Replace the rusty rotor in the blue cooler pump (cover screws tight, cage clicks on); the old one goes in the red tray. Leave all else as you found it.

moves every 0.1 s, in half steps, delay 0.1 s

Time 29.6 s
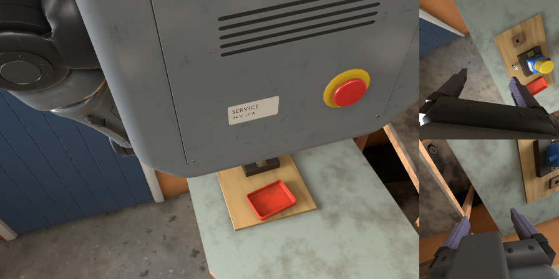C549 R592690461493599514400492502094e633581400 L456682459508599507592495462094e455623366

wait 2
Le495502495
hold
Le491504494
hold
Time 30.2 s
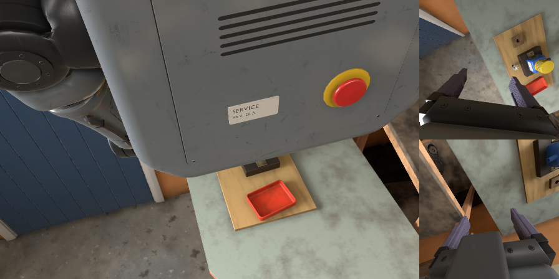C549 R592690461493599514400492502094e633582400 L456682459508599507592495462094e454624365

Le490502498
hold
hold
hold
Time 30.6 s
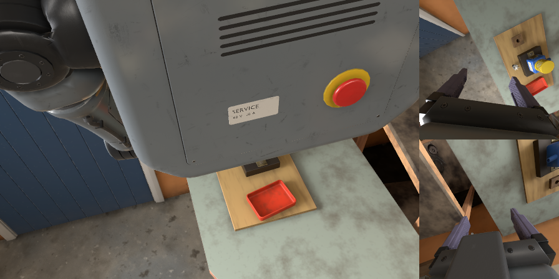C549 R592690461493599514400492502094e633581400 L456682459508599507592495462094e452624365

hold
B503504498
B510513493
B519524487
B526534482
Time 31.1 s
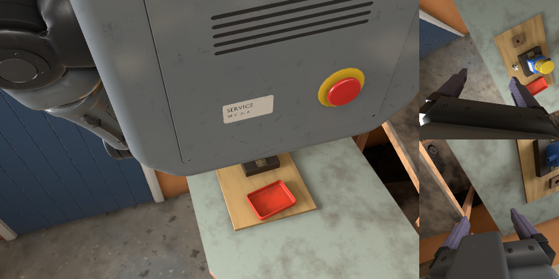C549 R590690462493599514400492503094e628581400 L454682462508599507592495461094e447624369

B532541478
B536546475
B538548474
B537547475
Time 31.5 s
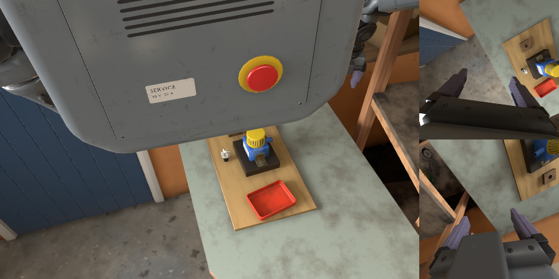C549 R577690466494599515401492510094e610581401 L441682476509599507589495454094e427624384

B534544477
B529538480
B524530483
B516520488
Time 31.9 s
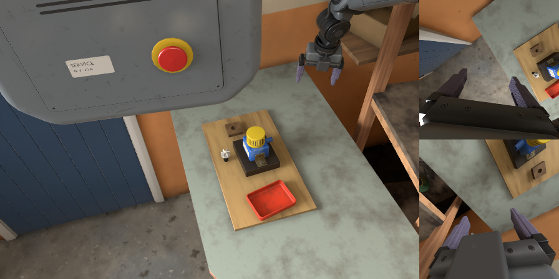C549 R564690471495599515402492517094e594581404 L429682490509599506586495449094e411624398

B508509494
B502501492
B501498479
B503497461
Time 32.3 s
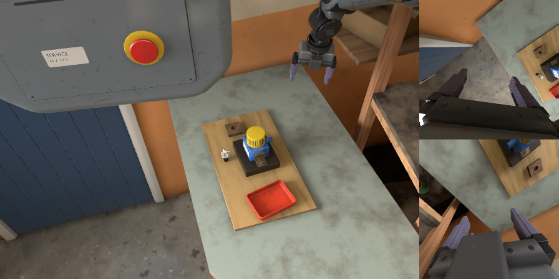C549 R564690471495599515402492520094e594582401 L430682494509599506584495446094e410624402

B505497448
B506497443
B505497448
B504498461
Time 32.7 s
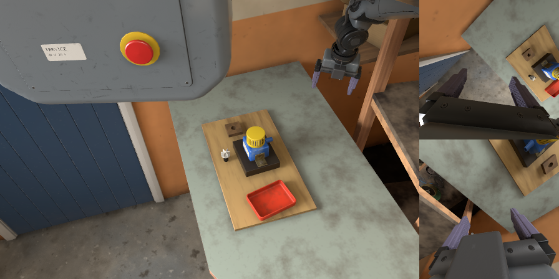C549 R581690455498599516407492535094e600581381 L452682499510599504575495434094e419624412

B502499479
hold
B500500500
B500500499
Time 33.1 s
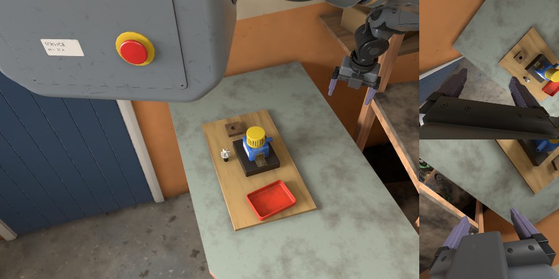C549 R586690449498599516409492540094e601581377 L460682500510599504571495429094e421624414

B500500496
B501500494
B501499492
B501499491
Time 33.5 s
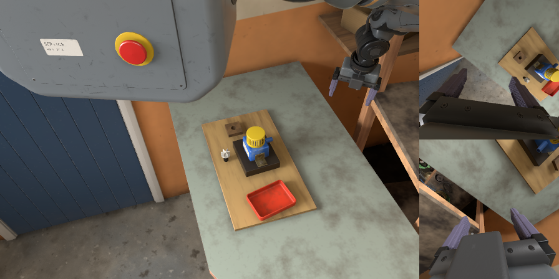C549 R588690448499599516409492541094e601581375 L462682500510599503570495429094e422624415

B501499489
B501500488
B501499488
B501499487
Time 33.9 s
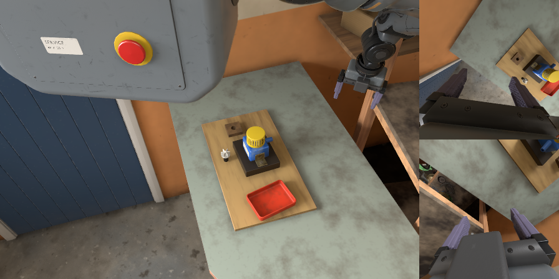C549 R591690444499599516411492544094e602581370 L467682500510599503567495426094e424624416

B502499485
B502499484
B502499484
B501499484
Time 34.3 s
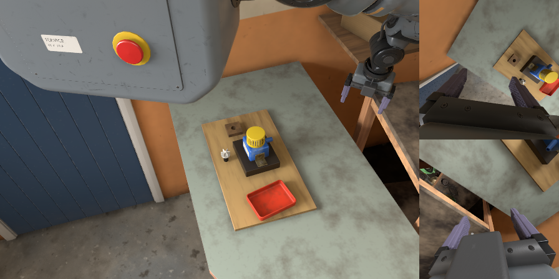C549 R595690439500599516413492548094e602581364 L474682501511599503564495423094e427624419

B501499483
B502499483
B502499483
B502499483
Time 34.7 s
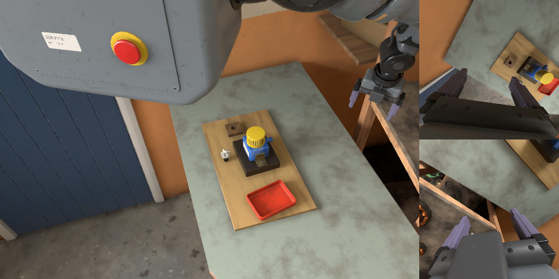C549 R599690432501599516415492553094e603581357 L481682501511599502560495420094e431624421

B501499482
B501499483
B502499483
B502499484
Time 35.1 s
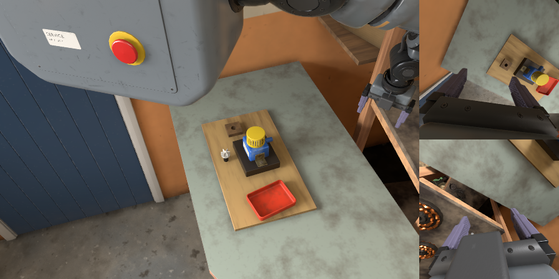C549 R603690425502599516418492557094e603581351 L489682500511599501556495417094e434624423

B502499484
B501499485
B501499486
B501500487
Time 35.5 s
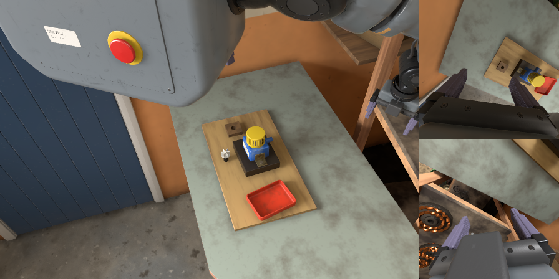C549 R606690419502599516421492561094e602581345 L496682499511599501551495414094e437624425

B501500488
B501499489
B501499491
B501499492
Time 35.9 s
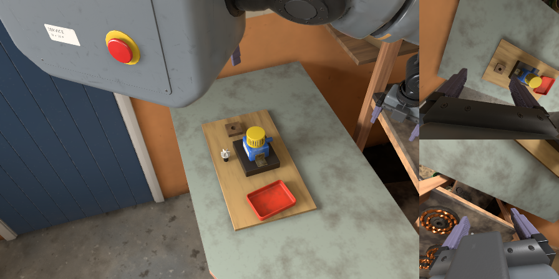C549 R608690414503599515423492564094e602581340 L501682498511599501548495413094e440624426

B501500493
B501500494
B500500496
hold
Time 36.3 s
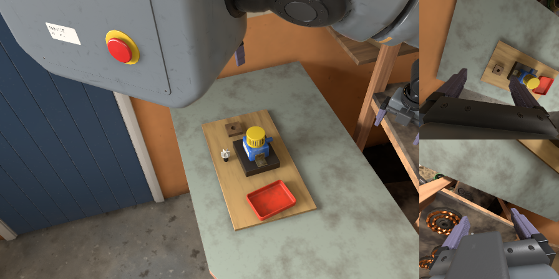C549 R610690412503599515425492565094e602581338 L504682498511599500547495412094e441624427

hold
hold
hold
hold
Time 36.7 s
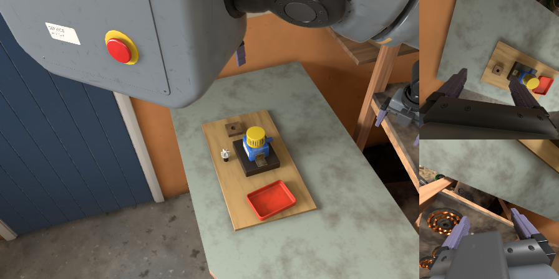C549 R610690412503599515425492565094e602581338 L504682498511599500547495412094e441624427

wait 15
R486506501498506502460 L504514489504502499479
R465514504493516505460 L509530473509504498500
R438526507486528510460 L515550452515508495500e477518457
R419532509481540515460 L522562439520512491500e474520442
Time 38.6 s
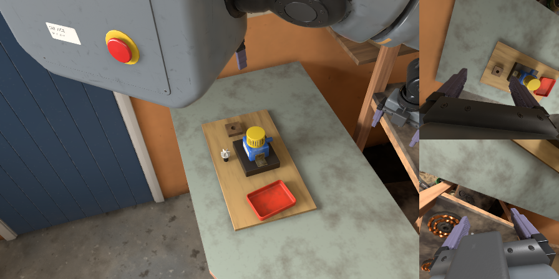C549 R604692412502599511431493572086e600586342 L505686494512599505545499411094e438626422

R404534513480546519460 L526566426522514492500e471518438
R399534516480548521460 L527562422520514490500
R399532518481550523460 L528554416517516485500
R398530522485552528471 L529548412513518484500
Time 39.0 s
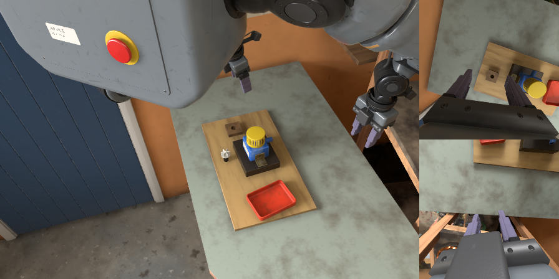C549 R583699415489599498460497592028e593597353 L512700478521596518535510407073e432629409

R398530522488552530500 L528536404507520483500
R399530528490554533500 L529522400504520480500e471502440
R399532530494556533500 L527508397496522479500e474500440
R402532535500556535500 L524502405490522480500e484496444
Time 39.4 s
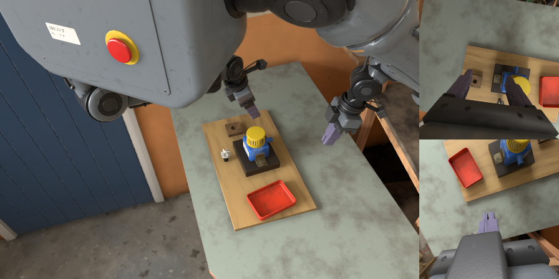C549 R561706420465594499501502600002e584607357 L518707456536591519522511403073e426630395

R415534533504550533500 L518504426486518485500
R429538532505544527500 L511512451488514490500
R451538523505532519500 L504514478493508495500
R471534513504520511500 L499512492
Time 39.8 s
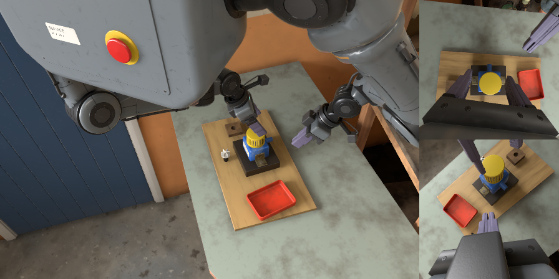C549 R543714427447583516535505593002e575615356 L522708442547588506511501401073e427629389

R491522506503508505500 L500506498498500500500
R497512504
R500506502
hold
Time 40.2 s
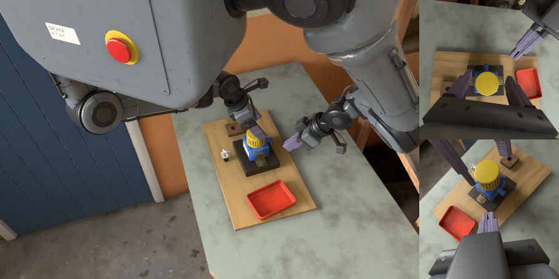C549 R540719428445581520540505591002e572617357 L522709442547588505510500401073e427629389

hold
hold
hold
R491512504502502502500 L500520502
R480528509503502507500 L500540502
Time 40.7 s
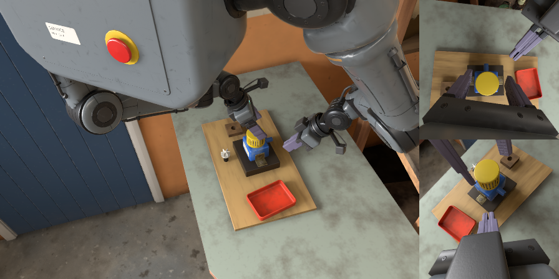C549 R540719428445581520540504591002e572617357 L522710442547588505510500401073e428629390

R465546516504500511500 L500546500e508502522
R456558518504500513500 L502542500e503504529
R463556515504500511500 L498530502e502502521
R478544510503500507500e454496585 L498516502e502500509
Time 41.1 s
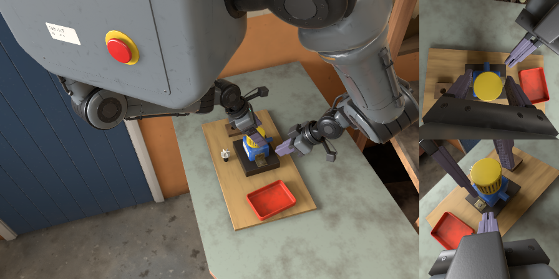C549 R532730431438575523541506591002e561620372 L522720442547588505510500401073e429630395

R491532502e463492570 L502506498e502500502
R498522502e463492554
R496518499e466494540
R500514502e472496531
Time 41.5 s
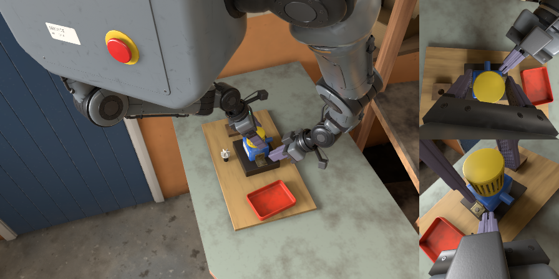C549 R530736432437574524541506591002e554618385 L522721442547588505510500401073e429629395

Re478500518
hold
hold
hold
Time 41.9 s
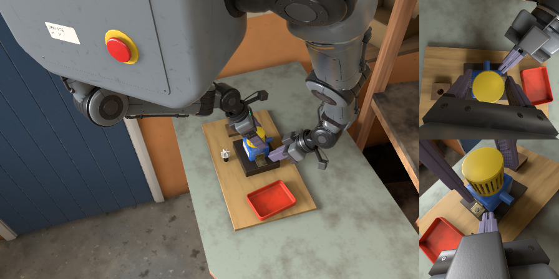C549 R530736432436573523540506591001e552617387 L522721441547588505510500401073e429629395

hold
L498498502
L497498504
L497498504
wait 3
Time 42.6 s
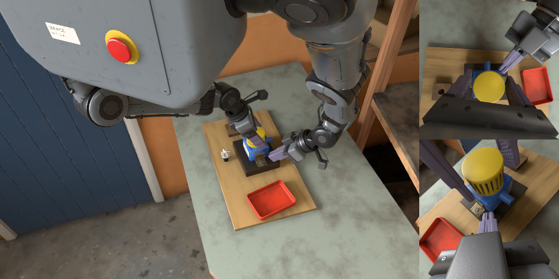C549 R530736432436573523540507591001e552617387 L522721442547588505510500401073e429629395

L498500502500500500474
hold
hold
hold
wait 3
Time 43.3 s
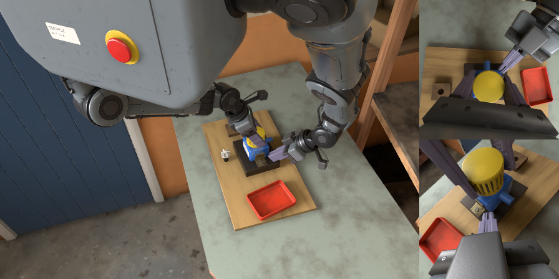C549 R530736432436573523540507591001e552617387 L522721442547588505510500401059e429629395

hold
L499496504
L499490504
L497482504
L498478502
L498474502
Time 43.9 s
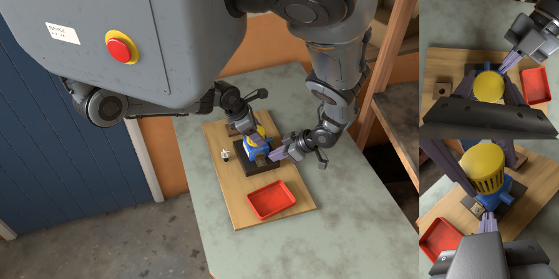C549 R530736432436573523540506591001e552617387 L521718442547588505510500401059e428629394

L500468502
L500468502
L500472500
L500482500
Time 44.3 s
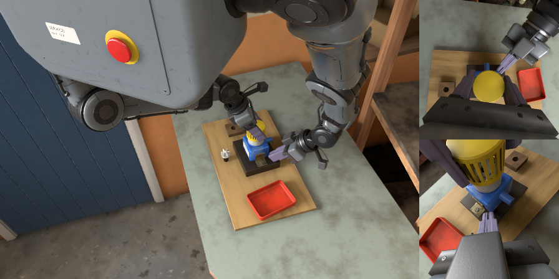C549 R530736432436573523540507591001e552617387 L521712442547588505511500401059e427629391

L500492502
hold
hold
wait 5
R494506497499502494540e520510467 L489502494
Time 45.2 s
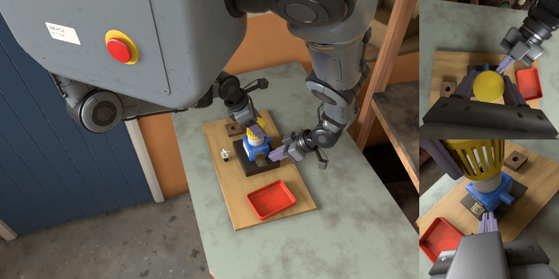C549 R530736432436573523540506591001e552617387 L522710442547588505510500401058e427629391

R498494498499502494540e542514437 L478504486
R503478496499500494540e545514421 L470506476500502500500
R513460496498500491540e546510405 L465504471e461498481
R522448500497500485540e538506403 L455506467
